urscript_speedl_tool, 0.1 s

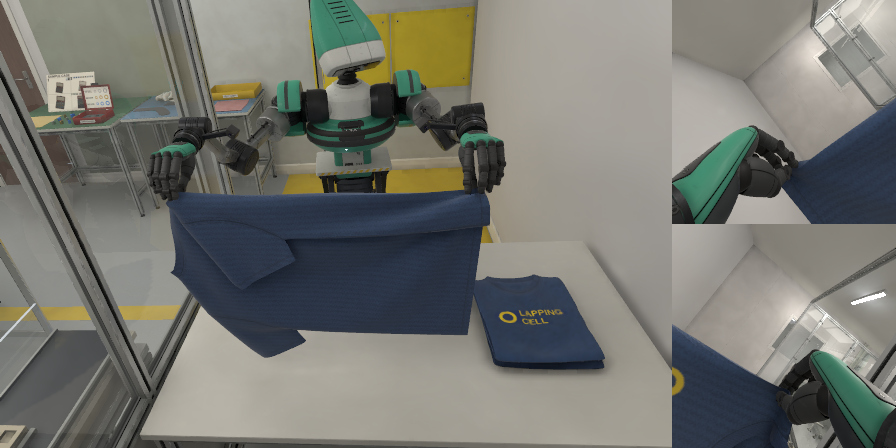R -370 420 832, -4 74 -67, -6 -67 -74, 0, tips 15 46 121, 16 60 125, 4 56 125, -12 52 121, -28 54 109. L 237 427 780, -6 74 -67, 5 67 74, 0, tips 17 -49 121, 29 -53 125, 4 -55 126, -12 -48 122, -27 -50 110. Base. Camera 977, -4 53 85, 100 8 0

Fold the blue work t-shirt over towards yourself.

speedl(in_tool([0.000, 0.000, 0.000, 0.00, 0.00, 0.00]), a=5) # right
rq_move(255) # right
set_thumb([0.000, 0.000, 0.000]) # right
set_index([0.000, 0.000, 0.000]) # right
set_middle([0.000, 0.000, 0.000]) # right
set_ring([0.000, 0.000, 0.000]) # right
set_little([0.000, 0.000, 0.000]) # right
speedl(in_tool([0.000, 0.000, 0.000, 0.00, 0.00, 0.00]), a=5) # left
rq_move(255) # left
set_thumb([0.000, 0.000, 0.000]) # left
set_index([0.000, 0.000, 0.000]) # left
set_middle([0.000, 0.000, 0.000]) # left
set_ring([0.000, 0.000, 0.000]) # left
set_little([0.000, 0.000, 0.000]) # left
set_base([0.000, 0.000, 0.00])
